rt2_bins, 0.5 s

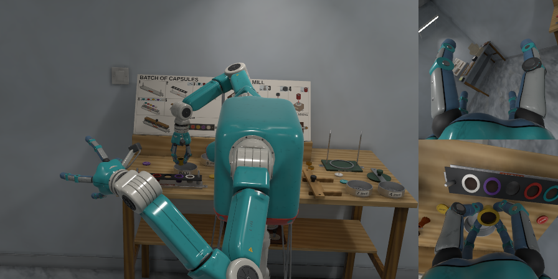R 303 -436 102, 0 2 -100, 83 -56 -1, 29, tips 0 -21 123, 21 0 123, 0 22 124, -21 0 124. L 416 376 385, 72 -69 -7, -69 -72 2, 126, tips 0 73 123, 73 0 123, 0 -73 123, -73 0 123. Base. Camera 59 1449 844, 6 -94 -32, -100 -8 4

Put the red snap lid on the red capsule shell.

0 159 160 115 127 127 111 197 128 128 128 128 128 128 128 128 128 128 128 128 128 128 128 128 128 128 0 128 128 128 128 128 128 128 128 128 128 128 128 128 128 128
